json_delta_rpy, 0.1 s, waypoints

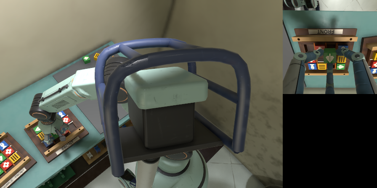R 359 323 89, 1 0 -100, 47 88 0, 35, tips 0 -26 146, 23 13 146, -21 12 146. Base. Camera -106 386 1132, 32 -41 -85, -64 -76 12

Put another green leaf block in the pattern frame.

{"arm": {"position": {"x": -0.5, "y": 5.6, "z": -14.0}, "rotation": {"roll": 0.5, "pitch": 0.0, "yaw": 0.0}, "grip": 0.15, "thumb": {"thumb_x": 0.0, "thumb_y": 6.4, "thumb_z": -1.7}, "index": {"index_x": -6.5, "index_y": -6.0, "index_z": -3.5}, "middle": {"middle_x": 3.5, "middle_y": -2.0, "middle_z": -1.0}}, "base": {"forward": 0.3, "left": -0.4, "turn_left": 0.0}}
